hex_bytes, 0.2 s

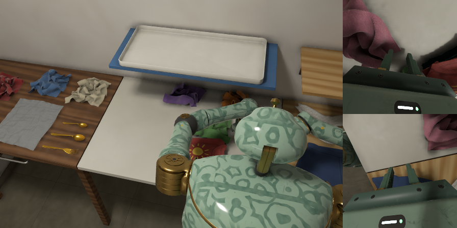R 411 1096 742, -16 99 5, 25 -1 97, 34. L 281 1181 889, 0 100 0, -85 0 -52, 37. Base. Camera 1217, -3 74 67, 100 4 0

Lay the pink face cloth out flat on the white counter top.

800800800800800800B077F27EA853800800800B12800800800
